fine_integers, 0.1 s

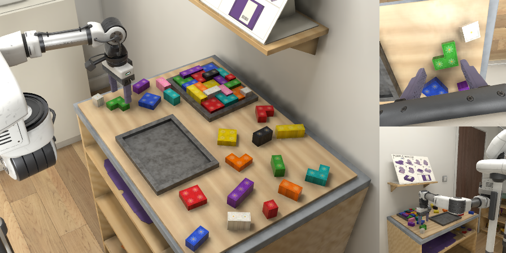R 603 324 68, 0 0 -100, -13 99 0, 69. Base. Camera 148 -792 953, 41 64 -65, 84 -54 0
60297,32359,6801,-2031,31343,-23,6904,0,0,0

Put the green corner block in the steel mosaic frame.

60355,32438,6581,-2021,31320,7,6903,-17,23,2
